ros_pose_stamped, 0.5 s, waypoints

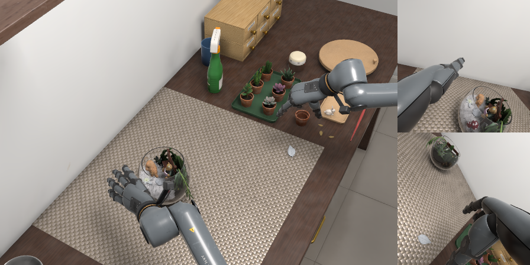R 555 -334 172, 14 -23 -96, 93 37 4, 71, tips 17 -13 122, 29 105 124, 6 44 75, -13 40 67. L 794 108 168, 16 -82 -55, -98 -19 1, 26, tips 59 -103 74, 33 -139 101, 6 -153 102, -22 -144 97. Camera 252 740 1206, 36 -59 -72, -86 -50 -2
right_pose: {position: {x: 0.5551, y: -0.3341, z: 0.1722}, orientation: {x: 0.560, y: 0.818, z: -0.056, w: 0.121}}
right_gripper: {position: 0.0708}
right_thumb: {thumb_x: 0.0169, thumb_y: -0.0129, thumb_z: 0.1219}
right_index: {index_x: 0.0290, index_y: 0.1049, index_z: 0.1235}
right_middle: {middle_x: 0.0056, middle_y: 0.0438, middle_z: 0.0748}
right_ring: {ring_x: -0.0131, ring_y: 0.0399, ring_z: 0.0672}
left_pose: {position: {x: 0.7938, y: 0.1083, z: 0.1685}, orientation: {x: 0.680, y: -0.558, z: 0.365, w: 0.305}}
left_gripper: {position: 0.0265}
left_thumb: {thumb_x: 0.0590, thumb_y: -0.1031, thumb_z: 0.0738}
left_index: {index_x: 0.0329, index_y: -0.1394, index_z: 0.1007}
left_middle: {middle_x: 0.0056, middle_y: -0.1527, middle_z: 0.1015}
left_ring: {ring_x: -0.0219, ring_y: -0.1441, ring_z: 0.0965}

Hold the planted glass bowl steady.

right_pose: {position: {x: 0.5551, y: -0.3343, z: 0.1722}, orientation: {x: 0.560, y: 0.818, z: -0.055, w: 0.121}}
right_gripper: {position: 0.0709}
right_thumb: {thumb_x: 0.0168, thumb_y: -0.0127, thumb_z: 0.1219}
right_index: {index_x: 0.0291, index_y: 0.1049, index_z: 0.1235}
right_middle: {middle_x: 0.0056, middle_y: 0.0438, middle_z: 0.0747}
right_ring: {ring_x: -0.0133, ring_y: 0.0401, ring_z: 0.0679}
left_pose: {position: {x: 0.8177, y: 0.0866, z: 0.1090}, orientation: {x: 0.662, y: -0.528, z: 0.417, w: 0.330}}
left_gripper: {position: 0.0273}
left_thumb: {thumb_x: 0.0591, thumb_y: -0.1034, thumb_z: 0.0741}
left_index: {index_x: 0.0334, index_y: -0.1419, index_z: 0.0971}
left_middle: {middle_x: 0.0056, middle_y: -0.1522, middle_z: 0.1017}
left_ring: {ring_x: -0.0222, ring_y: -0.1441, ring_z: 0.0965}
